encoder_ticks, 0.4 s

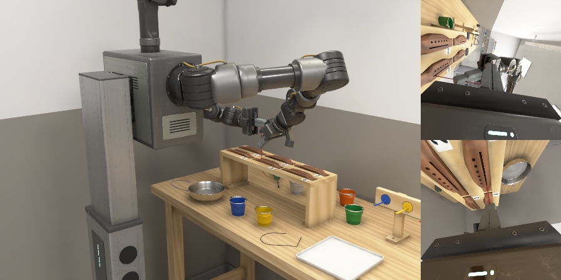R joints 98 28 -123 105 -18 16 73, 489 -28 237, -10 70 -71, -99 -14 0, 0. L joints 63 36 -91 99 5 20 -26, 541 -7 304, 14 -99 0, 0 0 100, 0. Torso joints 841. Base. Camera -615 -1332 726, 53 80 -27, 83 -56 -2
3160,2363,652,3243,1849,2225,2882,0,2765,2460,1014,3171,2104,2278,1757,0,841,0,0,2048

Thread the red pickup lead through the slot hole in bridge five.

3142,2351,634,3229,1869,2218,2870,0,2756,2451,990,3147,2128,2293,1748,0,843,0,0,2048
